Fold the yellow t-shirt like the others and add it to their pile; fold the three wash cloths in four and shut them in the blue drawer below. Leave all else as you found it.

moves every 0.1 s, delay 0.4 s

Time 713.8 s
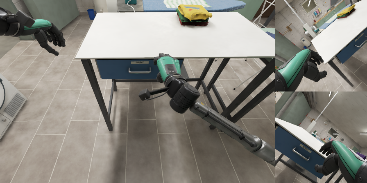C550 R521590354492576565490435575050t515515624i522580626m504580625r487580622l472582610e596588257 L426570362512597519480521404033t515477625i521429625m504429625r487429622l473427609e376538254 E500542

R518489494494499499500t500493500i500506500m500506500r500506500l501503500 L502500493t500506500i500494500m500494500r500494500l500494500
R519489493494498499500t500498500i500501500m500501500r500501500l500501500 L502500493t500502500i500499500m500499500r500499500l500499500
R520488493494498499500t500493500i500506500m500506500r500506500l500505498 L503499493t500507500i500493500m500493500r500493500l500494500
R520488493494499499500t501498500i500502500m500502500r500502500l500502499 L502500492t500501500i500499500m500499500r500499500l500499500
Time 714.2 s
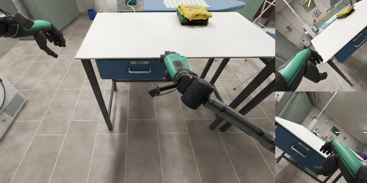C550 R527587352492580560489440579061t515509624i521585625m504585625r487586622l472588609e602583256 L426570360512597519480521404043t515482625i521424625m504424625r487424622l473421609e375538252 E500542

R519489494494499499500t501493500i500507500m500507500r500507500l500507497 L502500492t500506500i500494500m500494500r500494500l500494500
R517490494494499499500t500498500i500502500m500502500r500502500l499505498 L502500493t500502500i500498500m500498500r501498500l500498500
R516490495494499499500t500493500i500506500m500507500r500506500l499509496 L502499494t500507500i500493500m500493500r501493500l500494499
R515491495495499499500t500498500i500502500m500502500r500502500l499506498 L502499494t500502500i500498500m500498500r500498500l500499500
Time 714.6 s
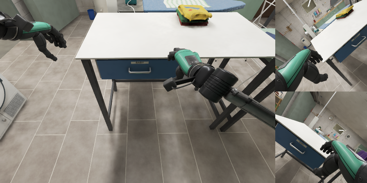C550 R534582349491585553486447583071t515504624i521590625m504590625r487590622l473589609e610575255 L427570357512597519480521404052t515487625i521420625m504419625r487419622l473417610e375537250 E500542

R513492495496499499500t500493500i500507500m500507500r500507500l499509496 L501500495t500507500i500494500m500494500r500494500l500497499
R511494496497499500500t500498500i500503500m500503500r500503500l499505498 L501500496t500503500i500497500m500497500r500497500l500498499
R508495498498499500500t500493499i500504500m500507500r500507500l499507496 L501500497t500508500i500492500m500492500r500492500l500493498
R505497499498500500500t500494499i500506499m500507500r500507500l499507496 L501500498t500512500i500489500m500488500r500489500l499489496
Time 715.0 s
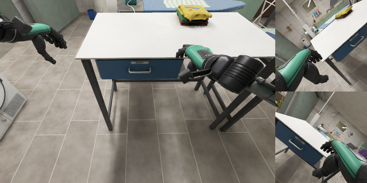C550 R542578346492589545484455588084t515497624i521596625m504596626r487596622l473594607e617565252 L428570354512597519480521404063t515492625i521414626m504414625r488413622l473411609e374537248 E500542

Lt500515498i500486499m500484500r500486500l499488494
R501500500 Lt501511498i500490499r500491500l499491496
Li500495499r500494499
Rt500499500
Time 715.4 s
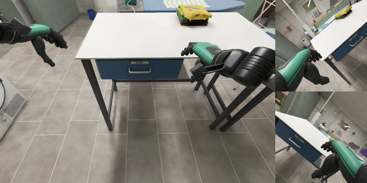C550 R546576345492590542483457589095t515492624i521601625m504602626r487603622l472600605e619561250 L429570352512597519480521404077t515499625i521407626m504408626r488407622l473406607e374537247 E500542

Lr500498500
hold
E495494
E479479
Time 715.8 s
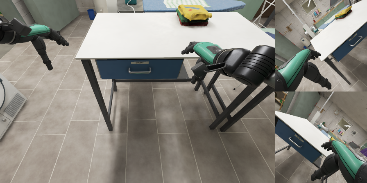C550 R546576345492591541484458589096t515488623i521606624m504606626r487607622l472602604e619561250 L429570352512597519480521404096t515512623i521395625m503394626r488395622l472396602e374537247 E500542

E462462
E457457
E468468
hold
hold
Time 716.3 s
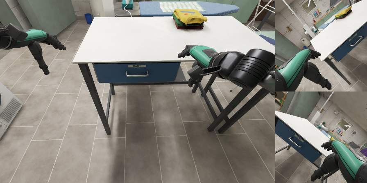C548 R542577346490591541480458589096t515488623i521606624m504606626r487607622l472602604e619562254 L424571349511597520484521404096t516512623i521395624m503394626r487393622l471395602e373537242 E498540

hold
hold
hold
hold
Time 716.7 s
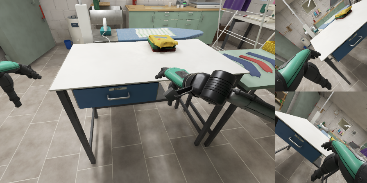C540 R526579349485591539469458585096t515488623i521606624m504606626r487607622l472602604e614564268 L409573337508597521497521402096t516512623i521395624m503394626r487393622l471395602e373540224 E490532

hold
hold
hold
hold
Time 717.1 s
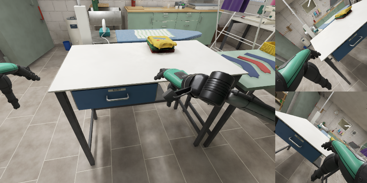C540 R526580349485591539469458585096t515488623i521606624m504606626r487607622l472602604e614564269 L409573337508597521497521402096t516512623i521395624m503394626r487393622l471395602e373540223 E490532

hold
hold
hold
hold
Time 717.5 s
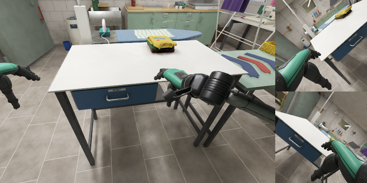C540 R526580349485591539469458585096t515488623i521606624m504606626r487607622l472602604e614564269 L409573337508597521497521402096t516512623i521395624m503394626r487393622l471395602e373540223 E490532

done
